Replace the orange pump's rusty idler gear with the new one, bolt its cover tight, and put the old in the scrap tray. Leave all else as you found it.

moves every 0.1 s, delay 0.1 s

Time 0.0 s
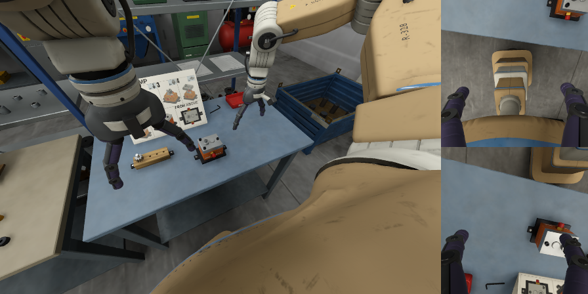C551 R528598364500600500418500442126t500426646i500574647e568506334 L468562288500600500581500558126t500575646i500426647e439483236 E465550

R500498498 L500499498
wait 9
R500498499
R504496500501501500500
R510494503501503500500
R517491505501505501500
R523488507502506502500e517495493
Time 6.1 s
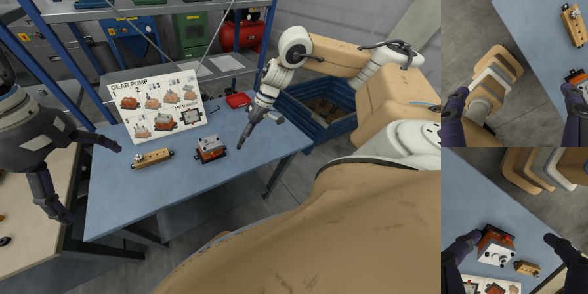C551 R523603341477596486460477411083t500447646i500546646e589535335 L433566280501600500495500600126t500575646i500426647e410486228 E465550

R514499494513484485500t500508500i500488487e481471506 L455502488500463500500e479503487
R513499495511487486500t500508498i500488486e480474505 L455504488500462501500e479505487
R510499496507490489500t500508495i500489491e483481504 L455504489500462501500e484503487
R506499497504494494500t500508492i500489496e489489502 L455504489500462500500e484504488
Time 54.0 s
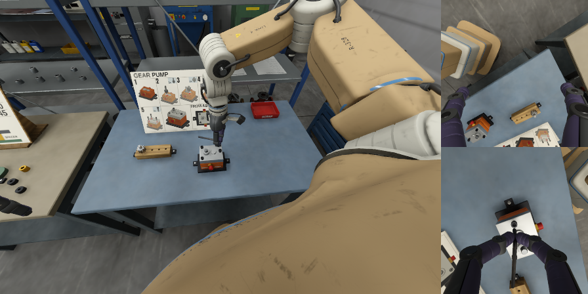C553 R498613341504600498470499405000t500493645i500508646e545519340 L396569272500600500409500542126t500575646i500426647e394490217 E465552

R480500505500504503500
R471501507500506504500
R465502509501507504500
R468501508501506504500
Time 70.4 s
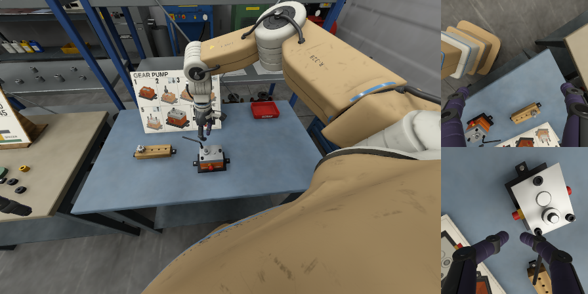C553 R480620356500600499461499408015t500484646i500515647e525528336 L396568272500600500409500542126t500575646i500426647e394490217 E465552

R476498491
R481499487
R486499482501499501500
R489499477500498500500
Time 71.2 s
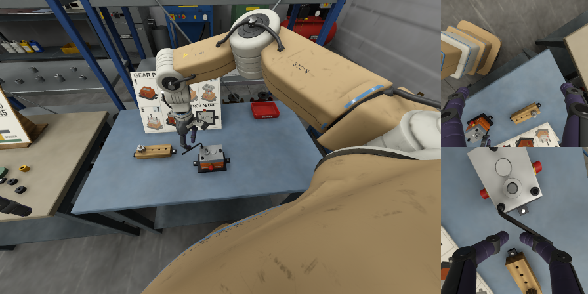C553 R470620340500600500464500407015t500484646i500515647e521528334 L396569272500600500409500542126t500575646i500426647e394490217 E465552

R535498485499497500500e528497513
R538499497499497500500
R534499512499498500500
R529499525499497499500
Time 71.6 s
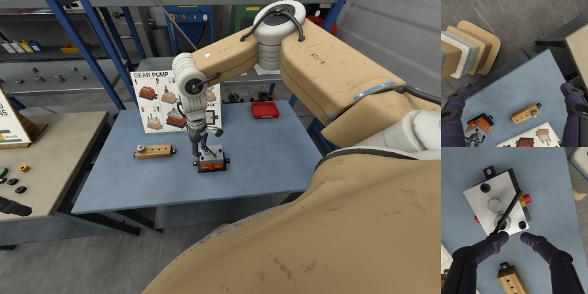C553 R484620336499600501469501405015t500484646i500516647e534526340 L396569272500600500409500542126t500575646i500426647e394490217 E465552

R516499533500497499500i500499500
R502498535500497500500
R488498532500497500500
R476499526
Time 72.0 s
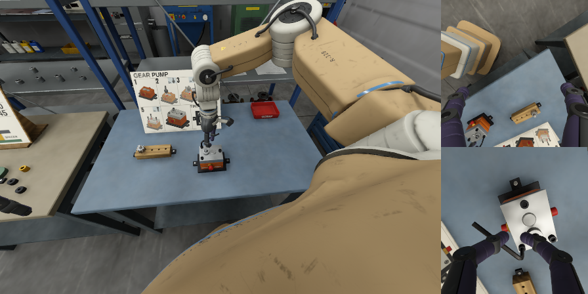C553 R488620351500600500473500404014t500484646i500515647e535527340 L396568272500600500409500542126t500575646i500426647e394490217 E465552

R467498513501498500500
R463497500501497500500
R466498485501497500500
R473499473501497500500i500501500
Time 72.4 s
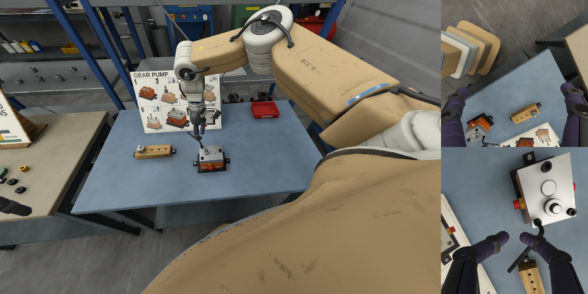C553 R474620355500600499477499403014t500484646i500515647e519529333 L396569272500600500409500542126t500575646i500426647e394490217 E465552

R486499466501497501500
R501498463501497501500e505493502
R515498466500497500500e515493508
R527499473499497500500
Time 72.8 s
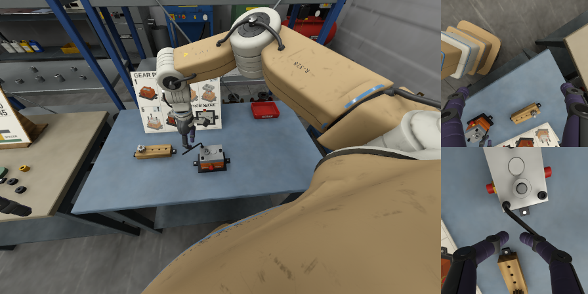C553 R470619341500600501481501402014t500484646i500515647e520527334 L396569272500600500409500542126t500575646i500426647e394490217 E465552

R534499485499497500500
R537499498499497500500
R536499512
R528499524500498500500
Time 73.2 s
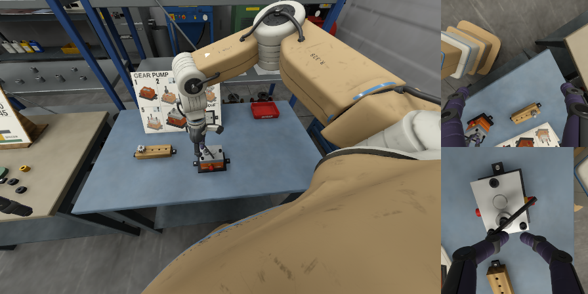C553 R485620338499600500486500401015t500484646i500516647e534527340 L396569272500600500409500542126t500575646i500426647e394490217 E465552

R516499532500497499500
R503498535500497499500
R497498525500498500500
R498498509
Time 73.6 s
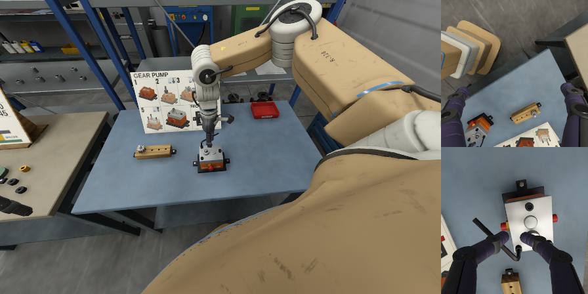C553 R489620351500600500489500401015t500484646i500516647e536527340 L396569272500600500409500542126t500575646i500426647e394490217 E465552

hold
hold
hold
hold
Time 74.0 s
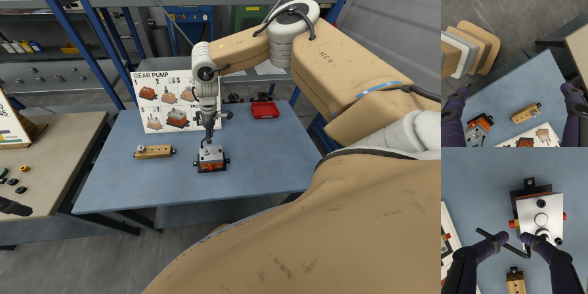C553 R488620352500600500490500401015t500484646i500516647e536527340 L396569272500600500409500542126t500575646i500426647e394490217 E465552

R487499508500499500500
R473500516500497500500
R466499509500497500500
R464498496501497500500
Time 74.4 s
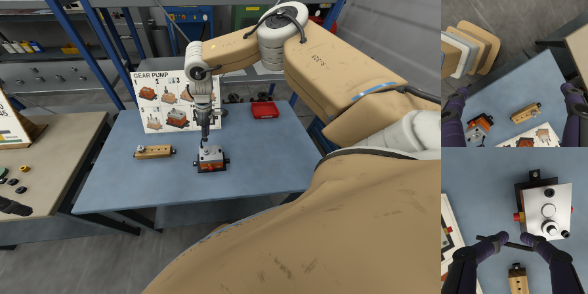C553 R480620356500600499492499400015t500484646i500516647e524529336 L396569272500600500409500542126t500575646i500426647e394490217 E465552

R469498481501497500500
R477498470501497500500
R492498465501498501500e495496496
R505499464500498501500
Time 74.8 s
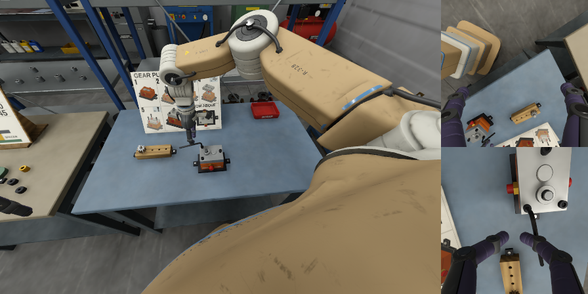C553 R469619345500600500497500400014t500484646i500515647e517528332 L396569272500600500409500542126t500575646i500426647e395490217 E465552

R519499469500497501500
R530499476500497500500
R536498488499497500500
R537498502499497500500
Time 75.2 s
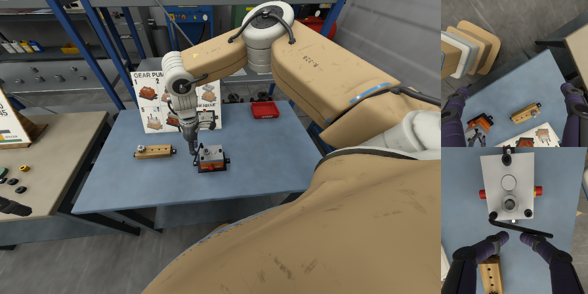C553 R477619335499600501501501400015t500484646i500515647e528526337 L396569272500600500409500542126t500575646i500426647e394490217 E465552

R533499516499497499500
R525499527499497499500
R512499533500497499500
R498499535500497500500
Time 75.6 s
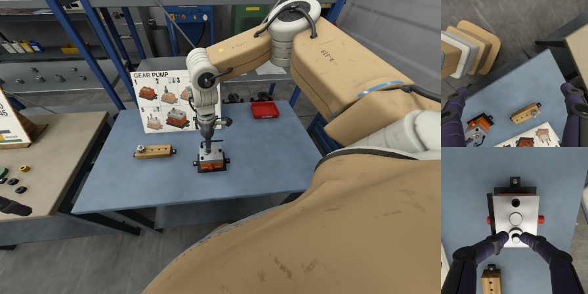C553 R489619344500600500506500400015t500484646i500515647e537526340 L396569272500600500409500542126t500575646i500426647e394490217 E465552

R483498530500498500500
R473498522501498500500
R466498508501497500500
R464498496501497500500
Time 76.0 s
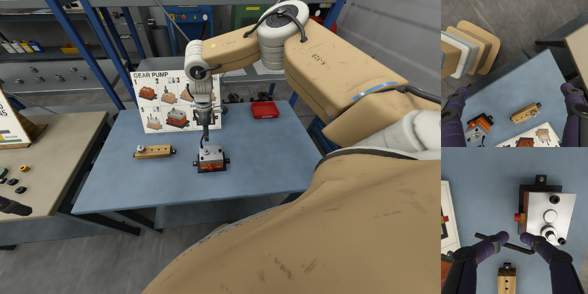C553 R481619356500600499509499400015t500484646i500515647e525528336 L396569272500600500409500542126t500575646i500426647e394490217 E465552

R468498481501497500500
R477499470501497500500
R491499465501497501500e495495496
R504499462500497501500
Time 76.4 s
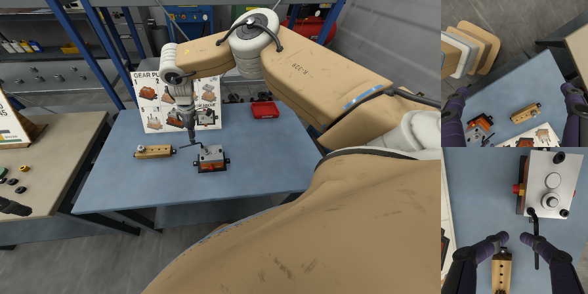C553 R468619347501600500514500401014t500484646i500515647e517528332 L396569272500600500409500542126t500575646i500426647e395490217 E465552

R519498468500498500500
R530498476500498500500
R536499489499497500500
R537499502499497500500
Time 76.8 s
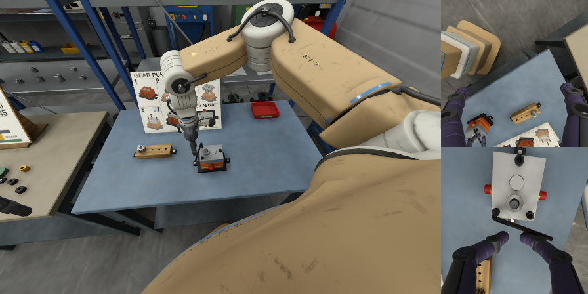C553 R479619335500600501519501402015t500484646i500515647e528526337 L396569272500600500409500542126t500575646i500426647e394490217 E465552

R533499514499497500500
R525499523499497500500
R514499527
R504498529500498499500
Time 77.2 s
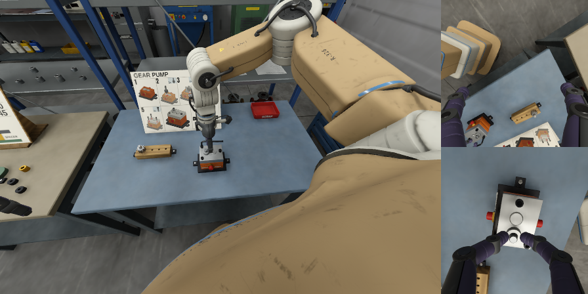C553 R489619345499600500523500403015t500484646i500515647e538525341 L396568272500600500409500542126t500575646i500426647e394490217 E465552

R495498526
R488498522501498500500
R484498515501498500500
R483498510501498500500
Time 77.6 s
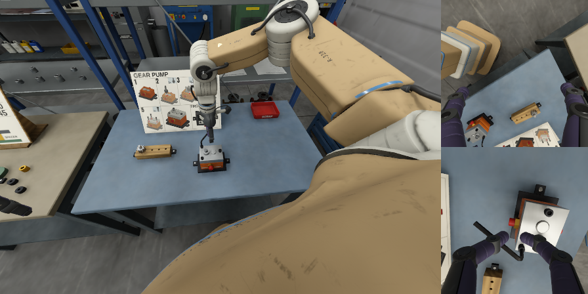C553 R485619355500600500526499403015t500484646i500515647e532526339 L396569272500600500409500542126t500575646i500426647e394490217 E465552

R483499506
R483499502
R483499499500499500500
R483498496500498500500
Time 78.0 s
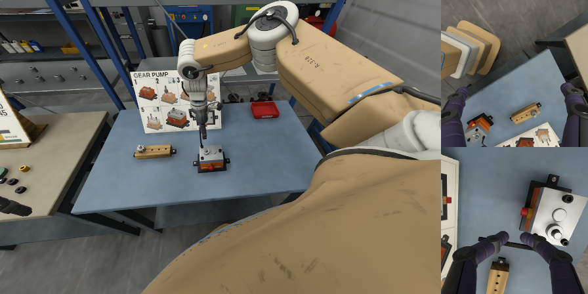C553 R478619357500600500527500404015t500484646i500516647e523528335 L396569272500600500409500542126t500575646i500426647e394490217 E465552

R484498492
R487499490501499501500
R489499489
R492499488
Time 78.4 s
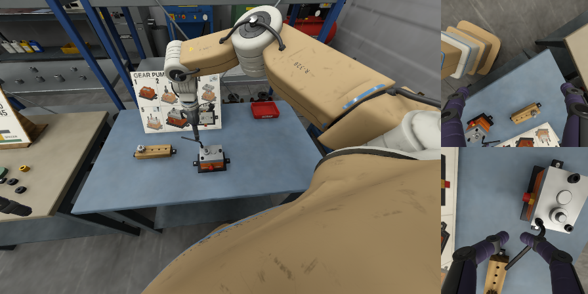C553 R471619354500600500529500404015t500484646i500516647e518528332 L396569272500600500409500542126t500575646i500426647e394490217 E465552

R494499488
R496499488
R498499489
R499498490
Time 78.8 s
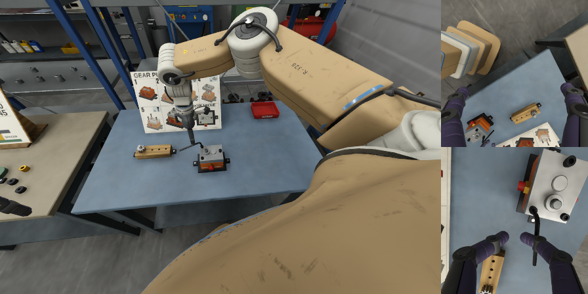C553 R468619349500600500529500404015t500484646i500516647e516528331 L396569272500600500409500542126t500575646i500426647e394490217 E465552

R500498494
R501499497
hold
hold
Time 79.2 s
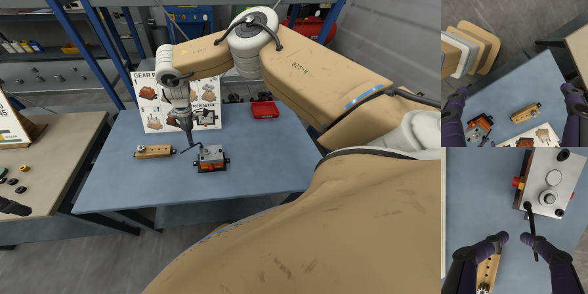C553 R468619347500600500529500404015t500484646i500516647e516528331 L396569272500600500409500542126t500575646i500426647e394490217 E465552

hold
R502491499
R504484498500499499500
R513485495502491494500
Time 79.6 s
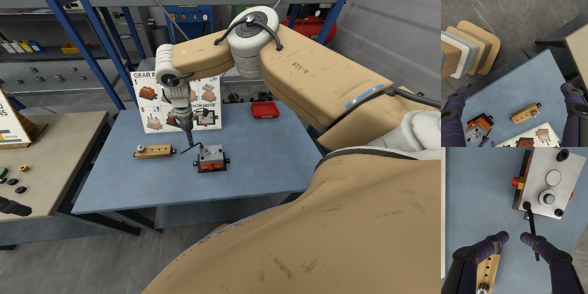C553 R468616347500600500529500404015t500484646i500516647e517526331 L396569272500600500409500542126t500575646i500426647e394490217 E465552

R521491492504484489500
R522502493504484489500e489493491
R519512495503488491500e491501494
R512512497501494495500
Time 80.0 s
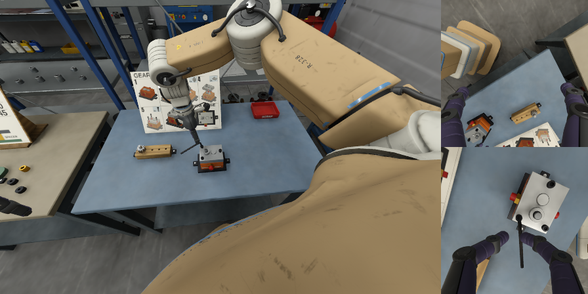C553 R476615345513599507548500412015t500484646i500516647e515523329 L396569272500600500409500542126t500575646i500426647e394490217 E465552

R506508499500498498500
R503506500
R502504499
R502502499
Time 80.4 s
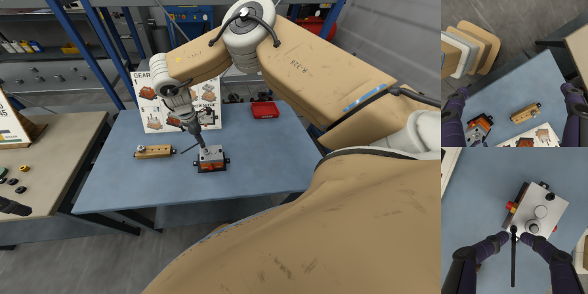C553 R478620345516598507551498414015t500484646i500516647e514525329 L396569272500600500409500542126t500575646i500426647e394490217 E465552

hold
hold
hold
Rt500505500i500495500
hold
